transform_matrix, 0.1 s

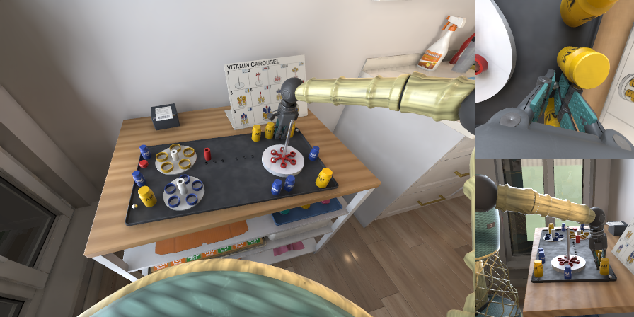R 851 33 827, 13 6 -99, 93 34 14, 11. Camera 128 23 1372, 67 20 -71, 29 -96 0
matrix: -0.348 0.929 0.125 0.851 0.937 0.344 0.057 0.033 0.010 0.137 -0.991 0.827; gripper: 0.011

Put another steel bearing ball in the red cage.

matrix: -0.340 0.932 0.125 0.851 0.940 0.335 0.056 0.032 0.010 0.137 -0.991 0.843; gripper: 0.001
